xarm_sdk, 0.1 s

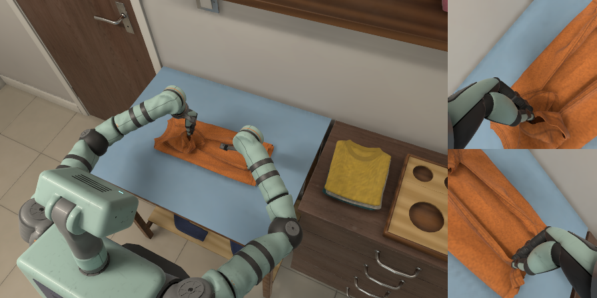R 605 -126 40, -36 -2 -93, 93 5 -36, 0, tips 13 34 105, 18 42 105, 3 41 104. L 631 127 69, -37 -2 -93, -93 -5 37, 0, tips 14 -32 105, 18 -42 105, 3 -38 106. Base. Camera 46 -434 1125, 45 33 -83, 46 -88 -10
right.set_servo_cartesian([604.7, -125.7, 40.2, -158.8, -0.2, 93.2])
right.set_gripper_position(0)
right.move_thumb(13.0, 34.2, 104.5)
right.move_index(18.0, 41.5, 105.3)
right.move_middle(3.4, 40.6, 104.4)
left.set_servo_cartesian([630.8, 126.7, 69.3, 158.2, -0.2, -86.9])
left.set_gripper_position(0)
left.move_thumb(13.6, -32.3, 105.1)
left.move_index(18.1, -41.5, 105.3)
left.move_middle(3.4, -37.5, 105.5)
base.move(0.0, 0.0, 0.0)

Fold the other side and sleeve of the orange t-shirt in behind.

right.set_servo_cartesian([610.7, -125.9, 33.5, -156.9, -0.3, 93.2])
right.move_thumb(17.8, 70.3, 82.4)
right.move_index(14.6, 17.0, 90.4)
right.move_middle(4.1, 29.7, 97.5)
left.set_servo_cartesian([640.8, 127.9, 54.6, 156.4, -0.1, -86.9])
left.move_thumb(17.7, -69.9, 82.6)
left.move_index(14.6, -16.3, 90.3)
left.move_middle(4.9, -25.0, 97.3)
base.move(0.1, 0.0, 0.0)
